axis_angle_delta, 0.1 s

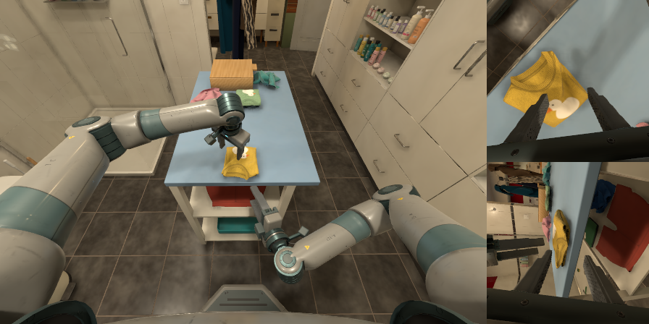R 475 -40 32, 92 30 -25, -26 -1 -97, 61. L 650 50 88, 30 6 -95, 54 81 22, 74. Base. Head 0 50. Camera 133 -1 637, 64 0 -77, 0 -100 0

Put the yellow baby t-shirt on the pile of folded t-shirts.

right position: -0.5 0.5 -0.6; rotation: 0.30 -0.84 0.45 1.9; gripper: 6.4
left position: 1.6 -1.0 -0.4; rotation: -0.24 0.53 0.81 10.4; gripper: 7.7
base: 0.0 0.0 0.0
head: -0.1 0.0
